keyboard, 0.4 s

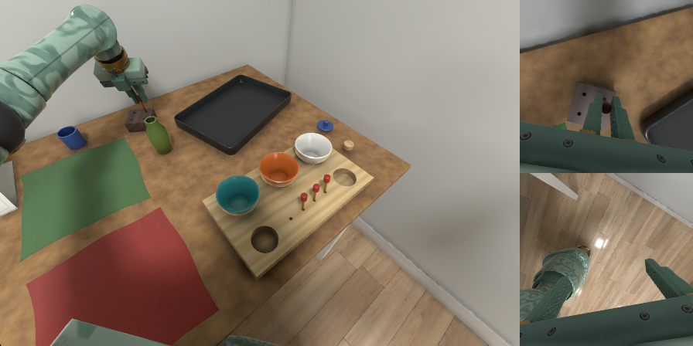R 505 175 16, 0 100 0, 98 0 -20, 110. L -361 361 574, -4 96 28, 99 0 17, 13. Base. Head 11 51. Camera 441, 0 78 62, 100 0 0

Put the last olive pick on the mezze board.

L> r17 x3
